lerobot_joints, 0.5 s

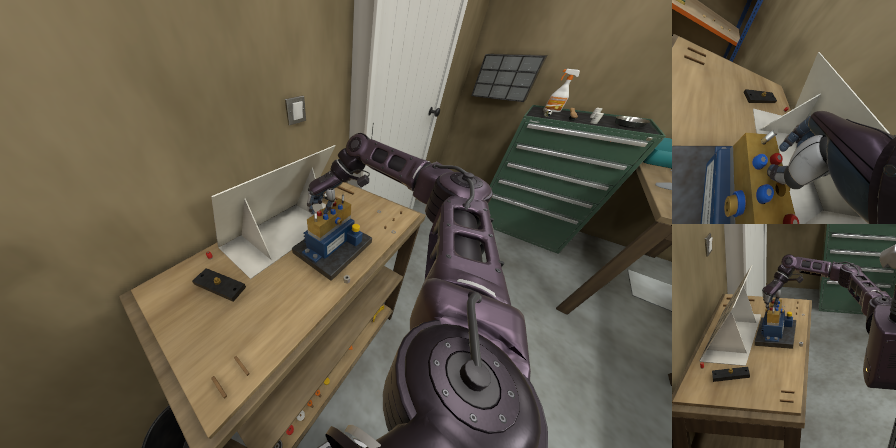R joints 90 78 -87 70 127 -71 -64, 480 -430 175, 6 8 -99, 64 76 10, 12, tips 14 23 104, 13 58 105, 5 37 57, -8 34 52, -18 33 47. Torso joints 660. Base. Head -49 39. Camera 106 -68 551, 50 -59 -63, -76 -65 0
{"j1.pos": 89.7, "j2.pos": 78.1, "j3.pos": -86.9, "j4.pos": 70.1, "j5.pos": 126.6, "j6.pos": -71.0, "j7.pos": -63.7, "grip.pos": 15, "thumb_x.pos": 13.5, "thumb_y.pos": 22.9, "thumb_z.pos": 104.2, "index_x.pos": 12.5, "index_y.pos": 58.5, "index_z.pos": 105.3, "middle_x.pos": 5.3, "middle_y.pos": 36.9, "middle_z.pos": 57.4, "ring_x.pos": -8.5, "ring_y.pos": 34.0, "ring_z.pos": 51.6, "little_x.pos": -18.5, "little_y.pos": 33.3, "little_z.pos": 46.7, "t1.pos": 659.5, "forward.pos": 0.0, "left.pos": 0.0, "turn_left.pos": 0.0, "pan.pos": -49.3, "tilt.pos": 39.3}

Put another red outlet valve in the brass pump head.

{"j1.pos": 90.0, "j2.pos": 78.3, "j3.pos": -88.7, "j4.pos": 70.4, "j5.pos": 127.4, "j6.pos": -69.8, "j7.pos": -64.5, "grip.pos": 19, "thumb_x.pos": 12.7, "thumb_y.pos": 20.1, "thumb_z.pos": 104.1, "index_x.pos": 12.5, "index_y.pos": 57.5, "index_z.pos": 105.3, "middle_x.pos": 5.3, "middle_y.pos": 37.9, "middle_z.pos": 60.4, "ring_x.pos": -8.5, "ring_y.pos": 33.4, "ring_z.pos": 54.4, "little_x.pos": -17.4, "little_y.pos": 32.3, "little_z.pos": 48.7, "t1.pos": 689.8, "forward.pos": 0.0, "left.pos": 0.0, "turn_left.pos": 0.0, "pan.pos": -49.3, "tilt.pos": 39.3}
